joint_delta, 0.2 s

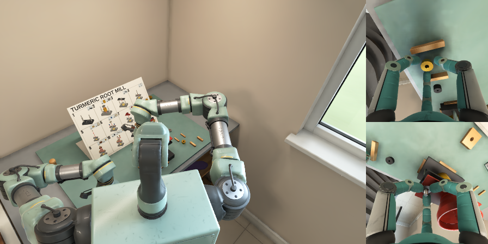R joints 97 18 -100 99 -115 97 -71, 479 -35 145, 1 0 -100, 52 -85 0, 16, tips 0 -17 132, 13 7 132, -14 7 133. L joints 65 37 -87 135 -152 117 103, 323 137 31, 0 0 -100, 70 72 0, 34, tips 0 25 147, 21 -12 147, -22 -13 147. Torso joints 380. Base. Camera -263 40 986, 71 -23 -67, -26 -96 6

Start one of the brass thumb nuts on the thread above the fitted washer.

R500500501501500500501485t500504498i495497496m505497496 L497500498497497497499500t500501501i500500500m500500501 B500500500
